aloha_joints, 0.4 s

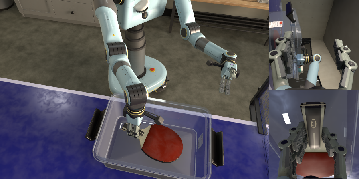R joints 82 19 40 5 -106 128, 700 -456 46, 9 -6 -99, -57 82 -10, 24. L joints 55 -11 60 91 -45 8, 772 -36 145, 58 -77 28, -11 27 96, 70. Torso joints 221. Camera 1049 -696 885, -51 34 -79, 55 84 1
[0.957, -0.192, 1.039, 1.590, -0.793, 0.136, 0.68, 1.439, 0.339, 0.694, 0.084, -1.850, 2.239, 0.23, 0.221]

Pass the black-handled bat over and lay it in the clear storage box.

[0.956, -0.193, 1.041, 1.590, -0.793, 0.135, 0.68, 1.429, 0.384, 0.627, 0.225, -1.796, 2.235, 0.00, 0.221]
